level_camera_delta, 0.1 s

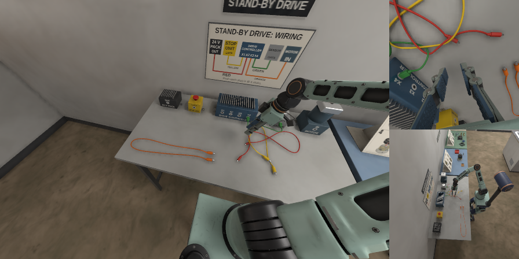R 286 529 416, -27 95 14, -45 1 -90, 31. Base. Camera 642, 0 79 61, 100 0 0

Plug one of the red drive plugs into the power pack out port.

R493503480500473501500 B500500500
